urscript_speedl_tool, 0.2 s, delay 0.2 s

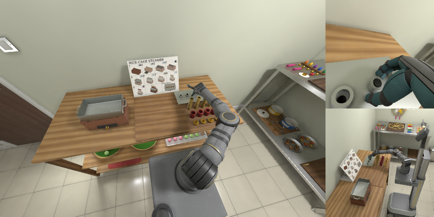R 276 676 699, -23 95 21, 67 0 74, 41, tips 12 13 105, 20 67 105, 6 66 105. Base. Camera 711, 0 79 62, 100 0 0

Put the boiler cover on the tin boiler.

speedl(in_tool([0.000, 0.000, 0.000, 0.00, 0.00, 0.00]), a=5)
rq_move(170)
set_thumb([-0.001, 0.007, 0.000])
set_index([0.000, -0.010, 0.000])
set_middle([0.001, -0.006, 0.000])
set_base([0.000, 0.000, 0.00])
